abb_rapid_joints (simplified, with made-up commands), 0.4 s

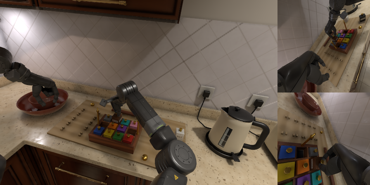R joints 92 14 -68 71 71 -72 0, 608 15 116, 14 -8 -99, 62 79 3, 2, tips 17 33 124, 16 57 126, 7 45 63, -10 43 56, -22 42 51. L joints 115 65 -77 107 99 -83 17, 442 261 224, 0 0 -100, -87 50 0, 14, tips 15 -26 124, 15 -68 125, 7 -43 74, -10 -40 66, -22 -39 59. Torso joints 275. Base. Camera 46 -227 588, 85 20 -49, 28 -96 8
T_ROB_R: MoveAbsJ [91.6,14.3,-67.7,71.5,71.4,-72.0,0.5], v10, fine, tool0;
T_ROB_R: g_MoveTo 2.4;
T_ROB_R: Set_thumb [16.8,33.4,124.0];
T_ROB_R: Set_index [15.9,56.7,125.8];
T_ROB_R: Set_middle [6.6,44.9,62.9];
T_ROB_R: Set_ring [-9.9,42.9,55.5];
T_ROB_R: Set_little [-21.8,41.8,50.6];
T_ROB_L: MoveAbsJ [115.1,64.7,-76.7,107.2,99.5,-82.7,17.0], v10, fine, tool0;
T_ROB_L: g_MoveTo 14.2;
T_ROB_L: Set_thumb [15.1,-26.2,124.3];
T_ROB_L: Set_index [15.0,-67.6,125.5];
T_ROB_L: Set_middle [6.7,-43.4,73.8];
T_ROB_L: Set_ring [-9.7,-39.9,66.0];
T_ROB_L: Set_little [-21.7,-38.7,59.1];
Set_torso [274.9];
Set_base [0.0,0.0,0.0];

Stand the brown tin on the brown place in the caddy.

T_ROB_R: MoveAbsJ [89.0,14.9,-68.4,72.8,69.6,-70.1,1.0], v60, fine, tool0;
T_ROB_R: g_MoveTo 0.0;
T_ROB_R: Set_thumb [18.1,47.9,119.2];
T_ROB_R: Set_index [18.8,41.4,119.9];
T_ROB_R: Set_middle [6.6,44.4,63.6];
T_ROB_R: Set_ring [-10.1,42.7,55.7];
T_ROB_R: Set_little [-21.1,41.0,51.4];
T_ROB_L: g_MoveTo 14.7;
T_ROB_L: Set_thumb [15.0,-25.9,124.5];
T_ROB_L: Set_index [14.9,-67.3,125.4];
T_ROB_L: Set_middle [6.6,-43.5,73.2];
T_ROB_L: Set_ring [-9.8,-39.9,65.9];
T_ROB_L: Set_little [-21.3,-38.8,59.0];
